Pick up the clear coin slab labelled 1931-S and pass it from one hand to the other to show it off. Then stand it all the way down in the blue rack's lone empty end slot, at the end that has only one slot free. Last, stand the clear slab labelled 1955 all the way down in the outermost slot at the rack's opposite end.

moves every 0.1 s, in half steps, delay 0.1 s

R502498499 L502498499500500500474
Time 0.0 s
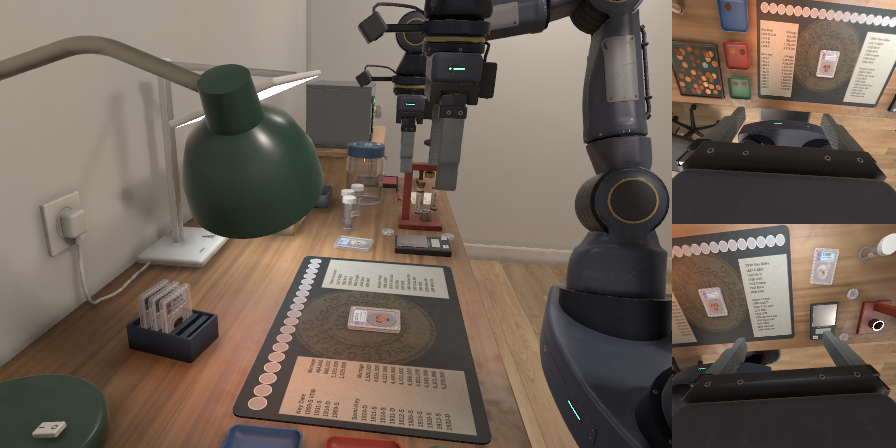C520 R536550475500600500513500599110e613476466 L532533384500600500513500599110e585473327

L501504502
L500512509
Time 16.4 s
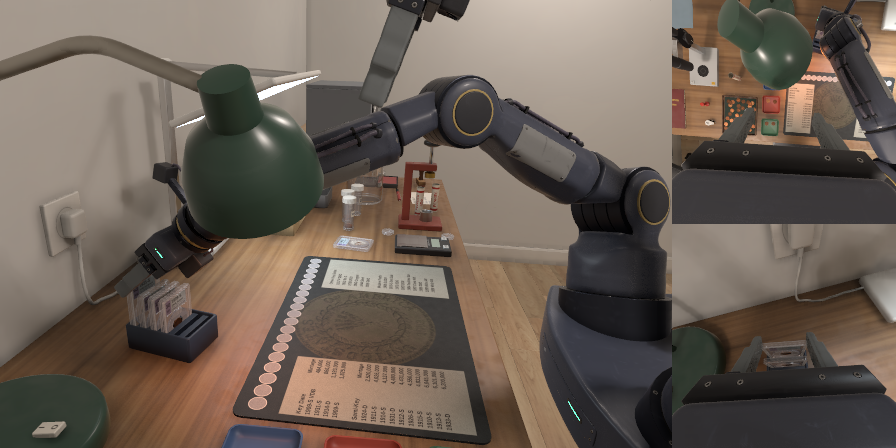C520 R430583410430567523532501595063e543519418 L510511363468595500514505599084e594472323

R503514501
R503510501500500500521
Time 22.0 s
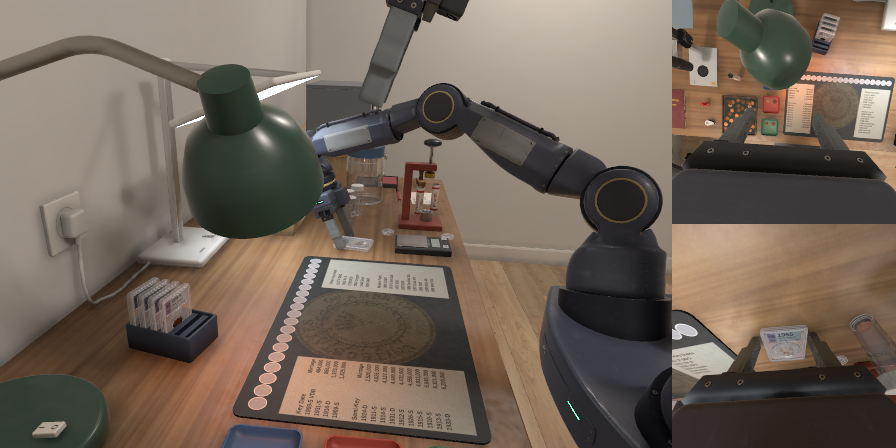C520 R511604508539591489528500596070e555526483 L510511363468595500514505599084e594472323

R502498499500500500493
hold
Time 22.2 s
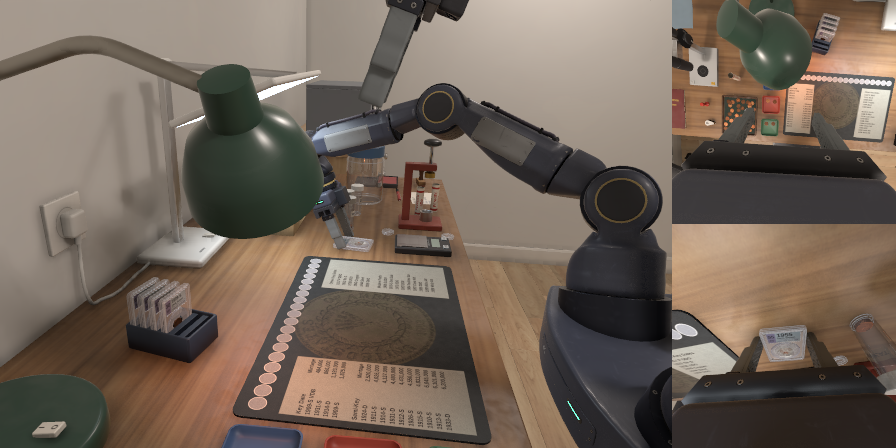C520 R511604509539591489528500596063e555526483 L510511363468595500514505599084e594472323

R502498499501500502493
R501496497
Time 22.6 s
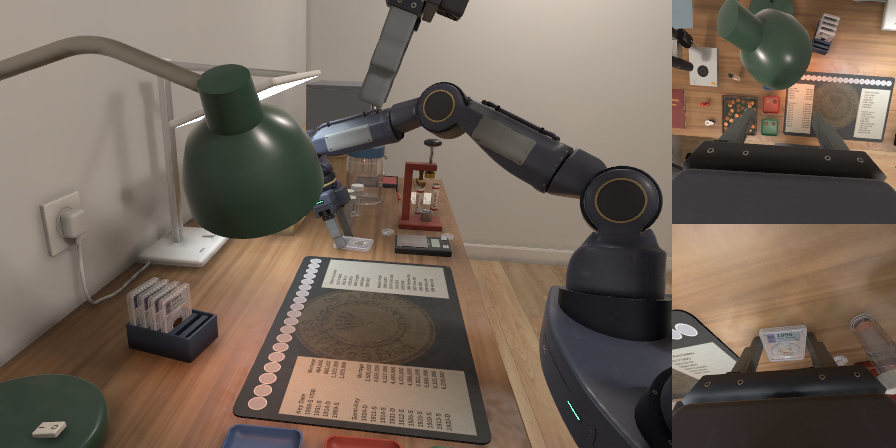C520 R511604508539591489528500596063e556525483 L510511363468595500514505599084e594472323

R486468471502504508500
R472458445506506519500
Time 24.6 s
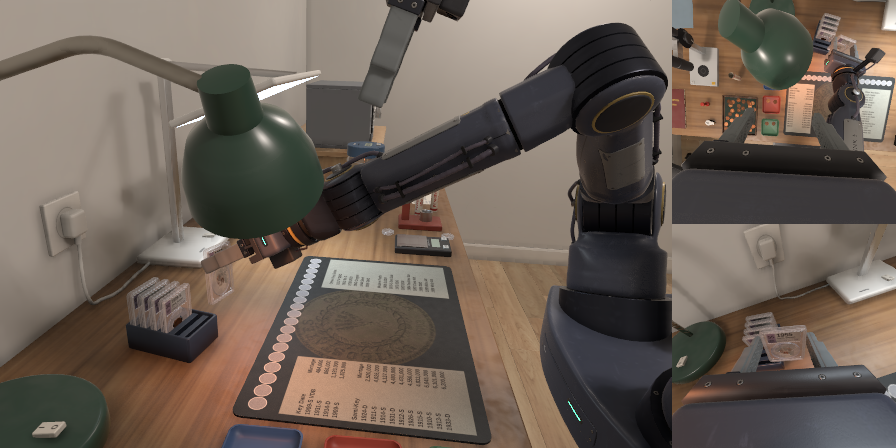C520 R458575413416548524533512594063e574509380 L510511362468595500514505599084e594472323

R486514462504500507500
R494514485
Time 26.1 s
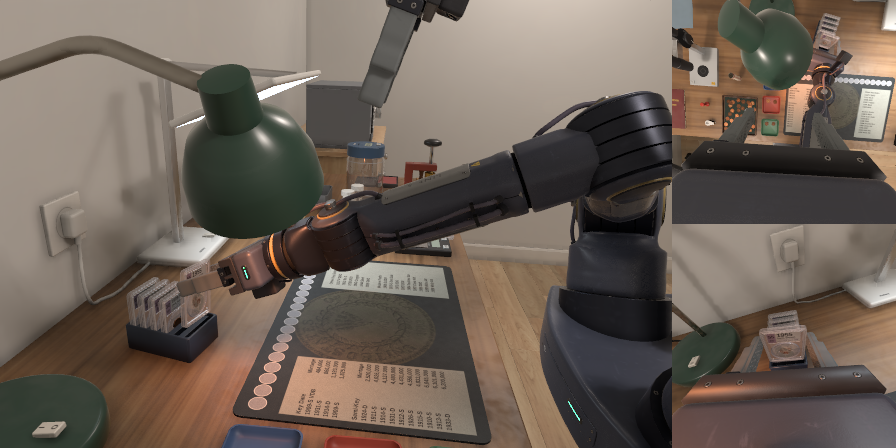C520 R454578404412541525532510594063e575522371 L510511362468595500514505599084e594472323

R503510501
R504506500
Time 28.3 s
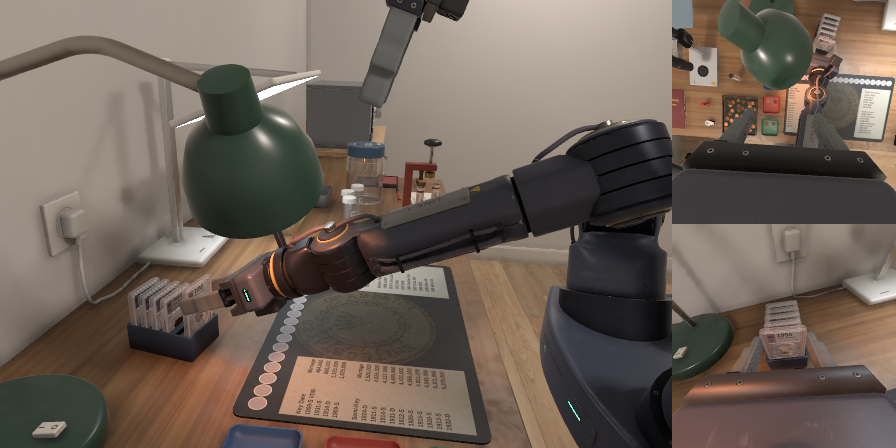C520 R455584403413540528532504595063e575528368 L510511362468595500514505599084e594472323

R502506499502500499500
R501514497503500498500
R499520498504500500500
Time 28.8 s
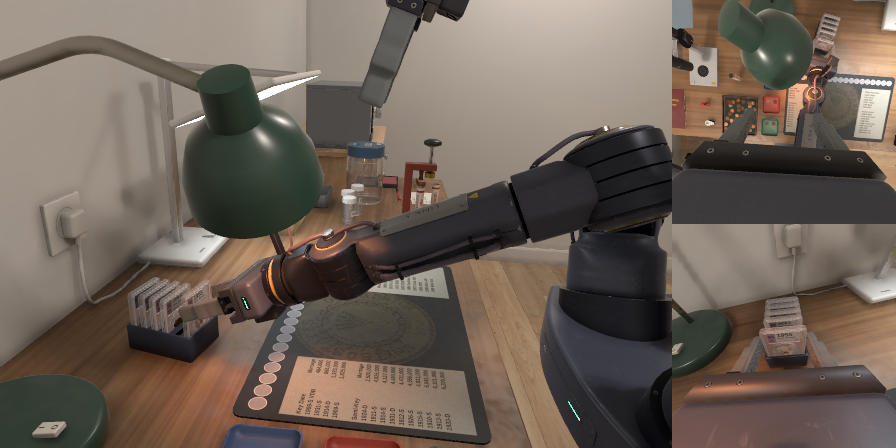C520 R454587402413541529532502595063e574530367 L510511362468595500514505599084e594472323

R502510503500500500521
hold
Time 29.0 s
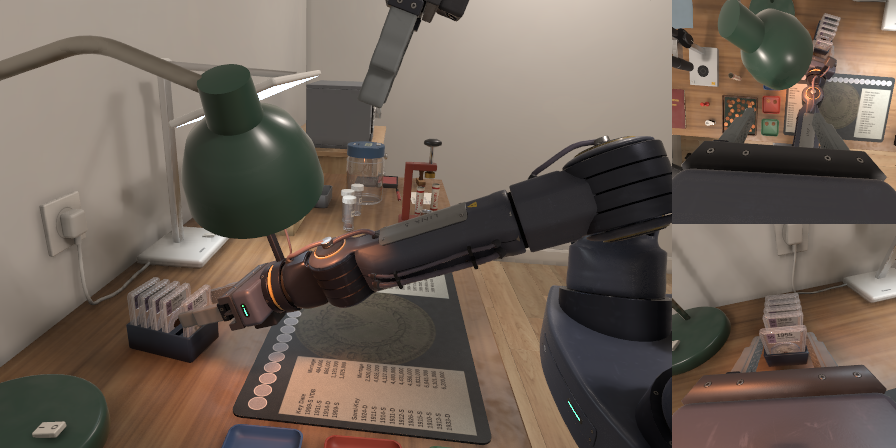C520 R454588402413540529532501595063e574532367 L510511362468595500514505599084e594472323

hold
R503500501
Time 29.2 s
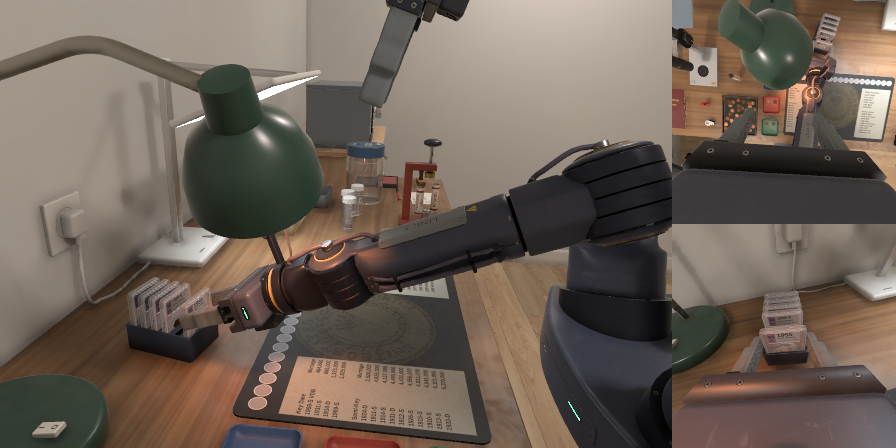C520 R454589402413540529532501595065e574533367 L510511362468595500514505599084e594472323

hold
hold
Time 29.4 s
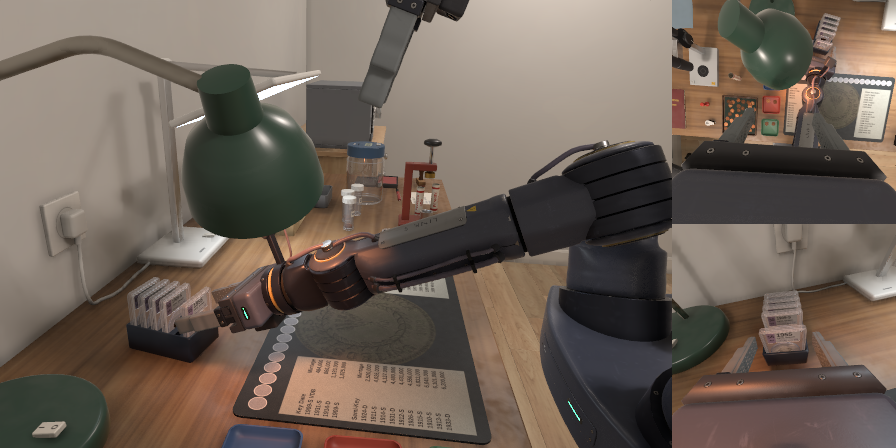C520 R454589402413540529532501595084e574533367 L510511362468595500514505599084e594472323

hold
R501498502
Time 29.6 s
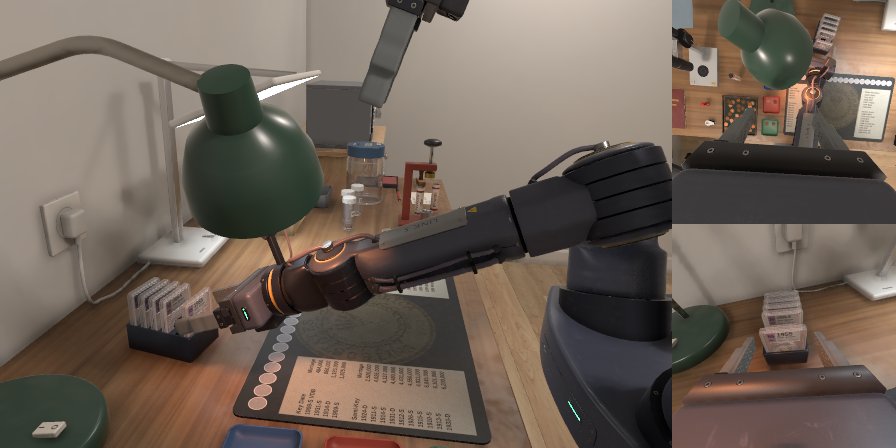C520 R454589402413540529532501595084e574533367 L510511362468595500514505599084e594472323

hold
hold
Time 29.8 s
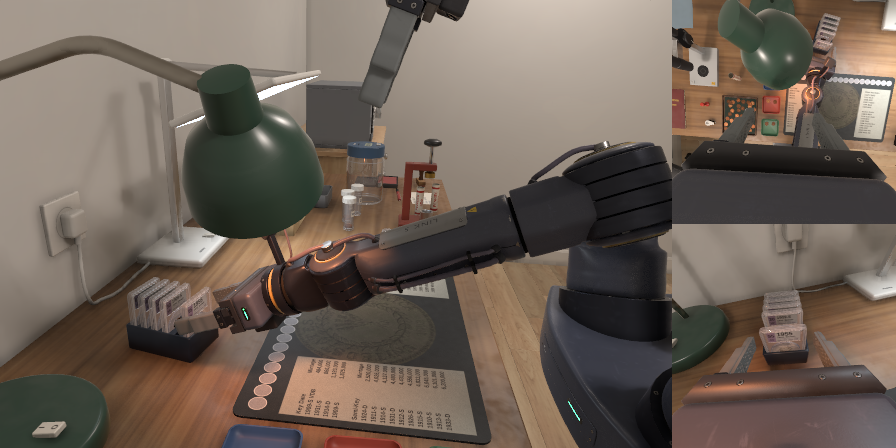C520 R454589402413540529532501595084e574533367 L510511362468595500514505599084e594472323

Re501508497
hold
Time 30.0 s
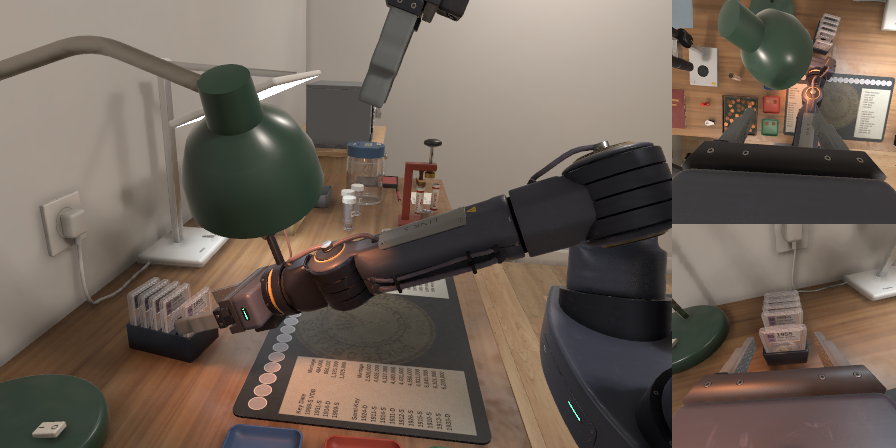C520 R454589402413540529532501595084e574533367 L510511362468595500514505599084e594472323

hold
Re501506497
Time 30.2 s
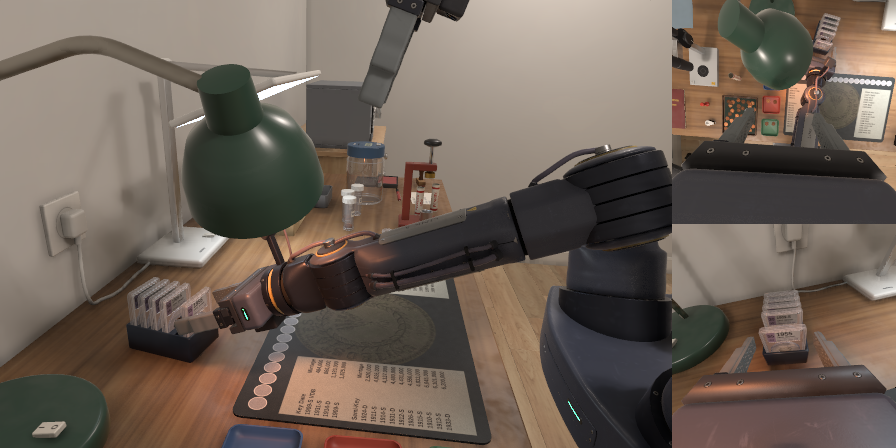C520 R454589402413540529532501595084e574534366 L510511362468595500514505599084e594472323

hold
Re504508495
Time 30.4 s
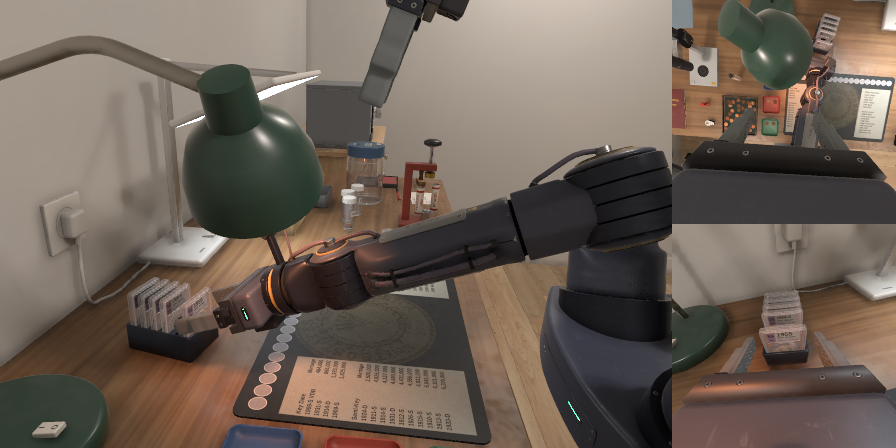C520 R454589402413540529532501595084e574534366 L510511362468595500514505599084e594472323

hold
hold
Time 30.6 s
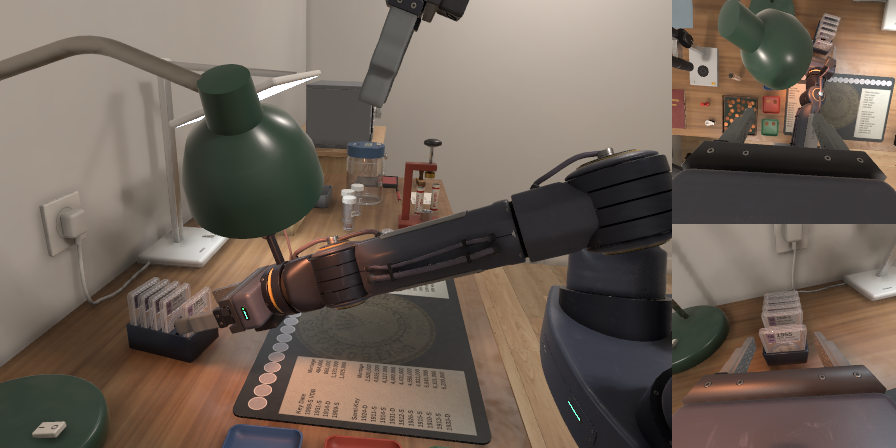C520 R454589402413540529532501595084e575535365 L510511362468595500514505599084e594472323

Re503508496
hold
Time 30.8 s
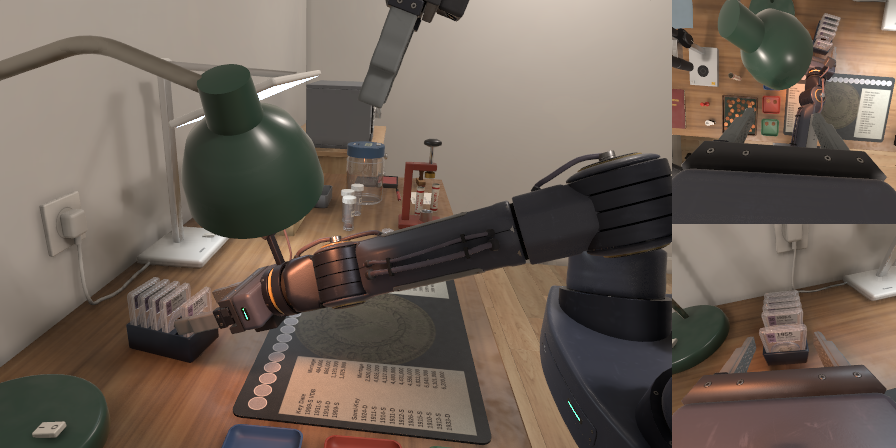C520 R454589402413540529532501595084e575536365 L510511362468595500514505599084e594472323

Re504510495
hold
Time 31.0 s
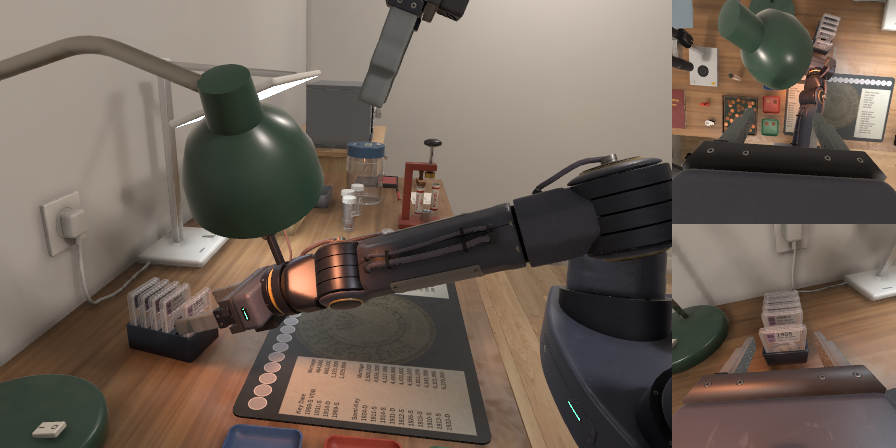C520 R454589402413540529532501595084e575537365 L510511362468595500514505599084e594472323

Re502516495
R509496500
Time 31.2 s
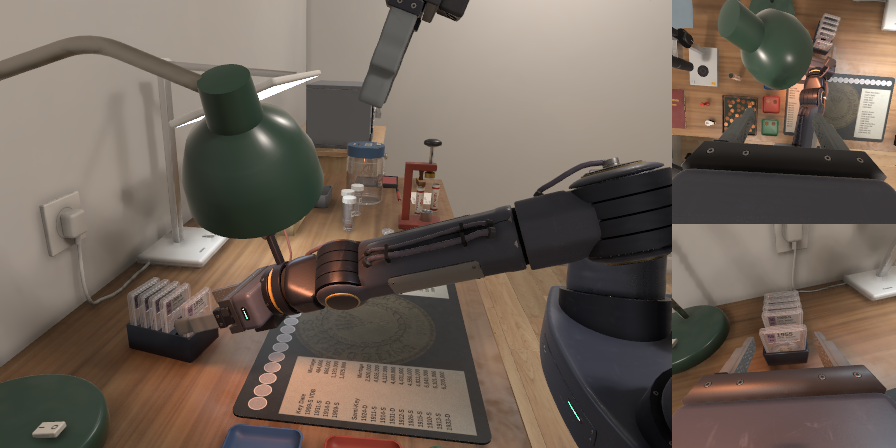C520 R454589402413540529532501595084e575538364 L510511362468595500514505599084e594472323

R519492496
R544486496
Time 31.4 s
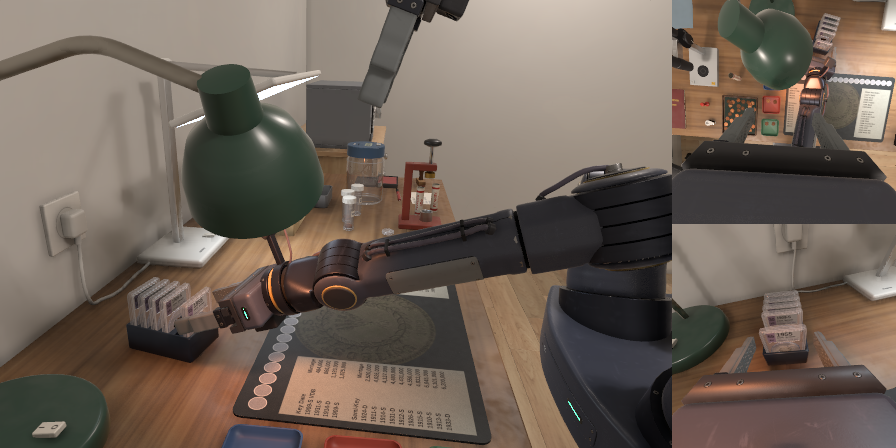C520 R455589402413540529532501595084e577537363 L510511362468595500514505599084e594472323

R571482497501500502500
R596482499
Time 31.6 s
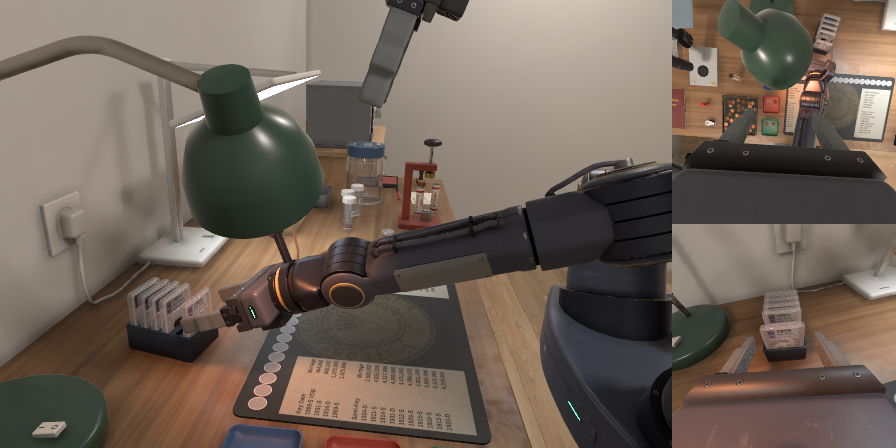C520 R460588401413540529532501595084e582533362 L510511362468595500514505599084e594472323

R605484503
R593488507
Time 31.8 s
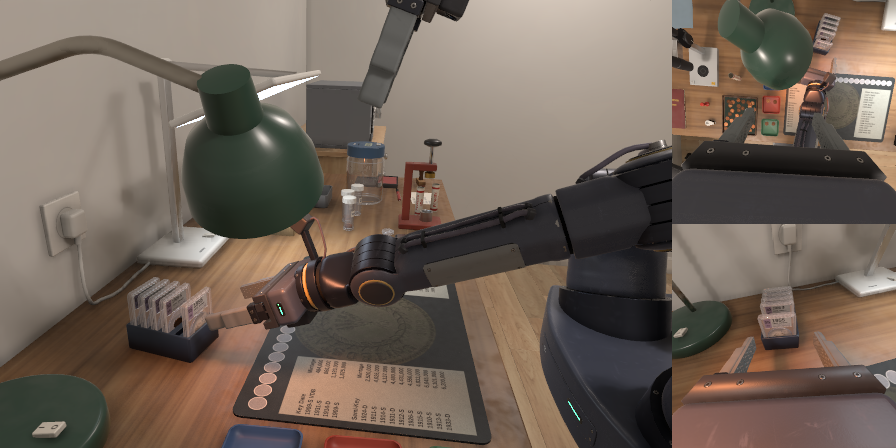C520 R471586401413540529532501595084e590527361 L510511362468595500514505599084e594472323

R576492506499500498500
R555496504
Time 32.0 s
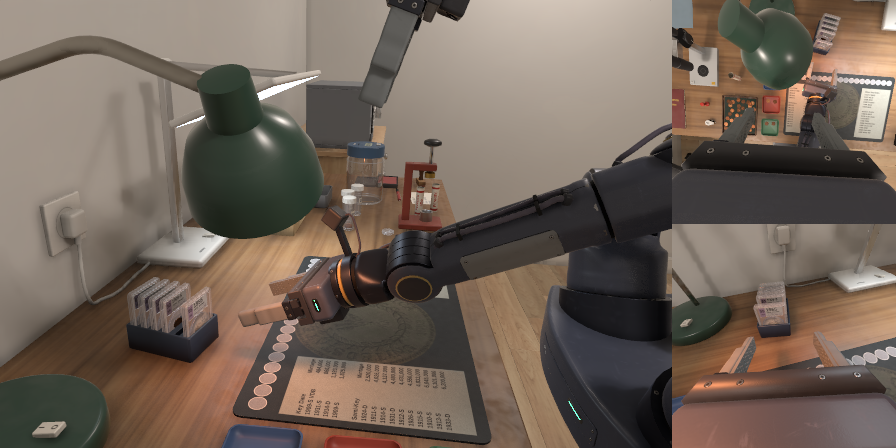C520 R478585402413540529532501595084e594524360 L510511362468595500514505599084e594472323

R533496502
R515498503
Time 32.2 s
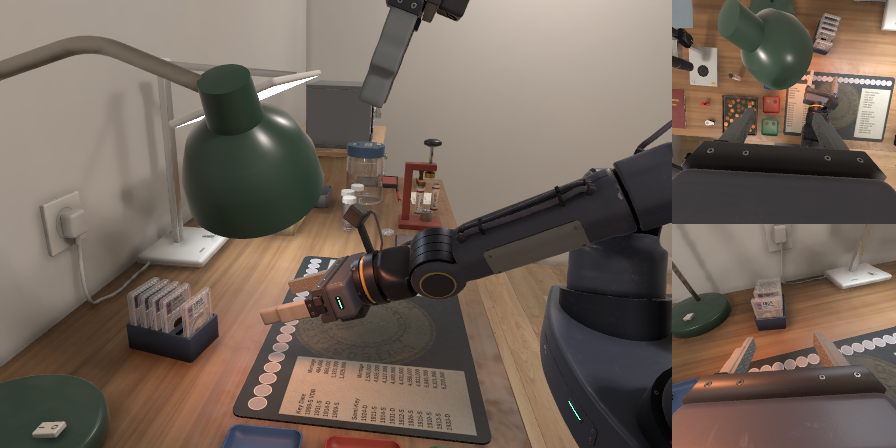C520 R485584402413540529532501595084e599520360 L510511362468595500514505599084e594472323

R506498503500502500500
hold
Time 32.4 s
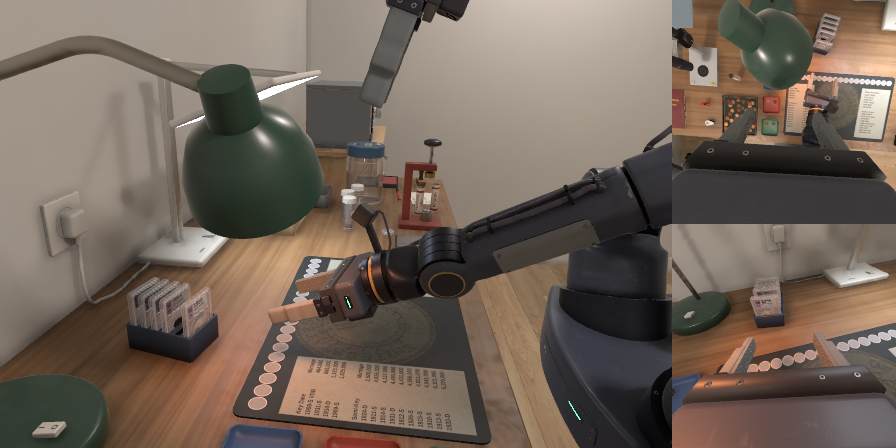C520 R486584402413540529532501595084e599521360 L510511362468595500514505599084e594472323

hold
hold
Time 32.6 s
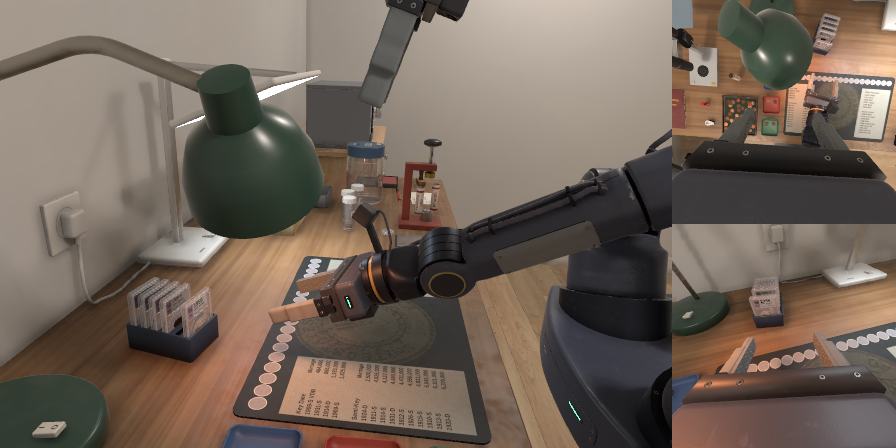C520 R486584402413540529532501595084e600521360 L510511362468595500514505599084e594472323

hold
hold
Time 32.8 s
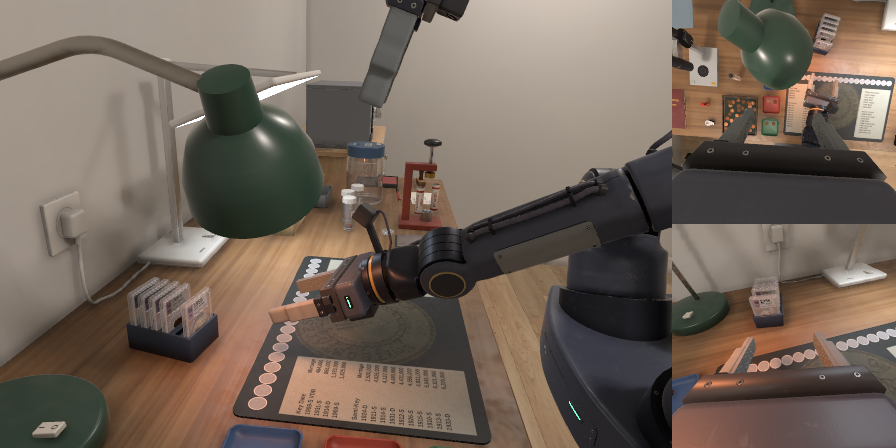C520 R486584402413540529532501595084e600521360 L510511362468595500514505599084e594472323

hold
hold
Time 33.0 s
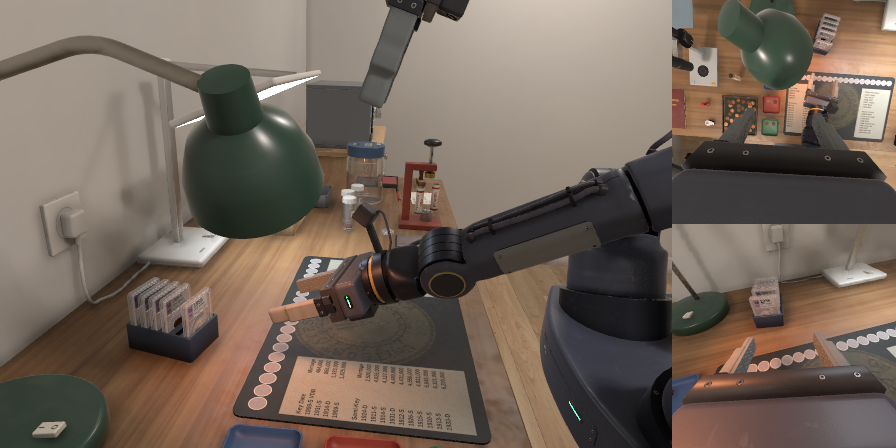C520 R486584402413540529532501595084e600521360 L510511362468595500514505599084e594472323

hold
hold
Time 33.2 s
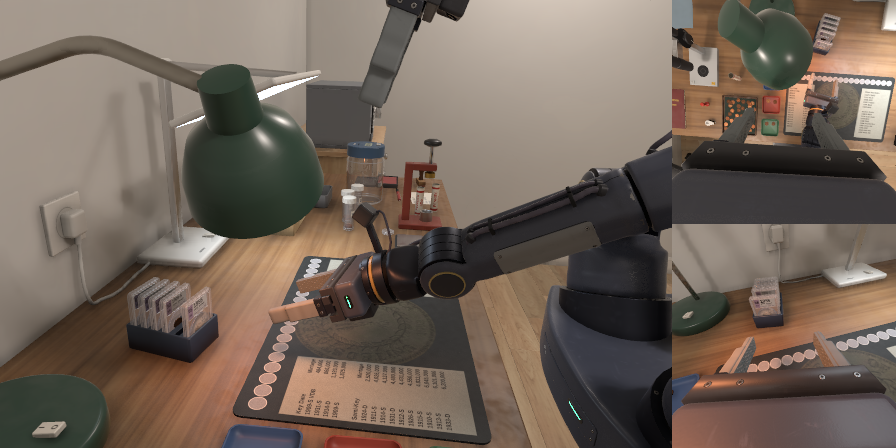C520 R486584402413540529532501595084e600521360 L510511362468595500514505599084e594472323

hold
hold
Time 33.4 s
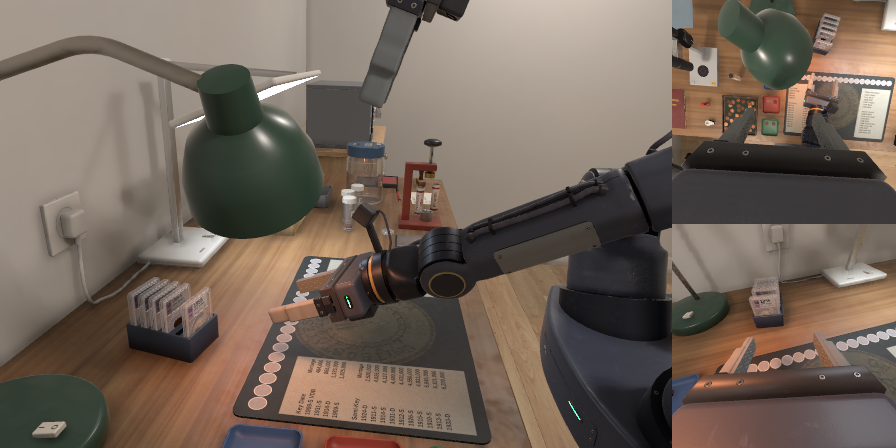C520 R486584402413540529532501595084e600521360 L510511362468595500514505599084e594472323

done
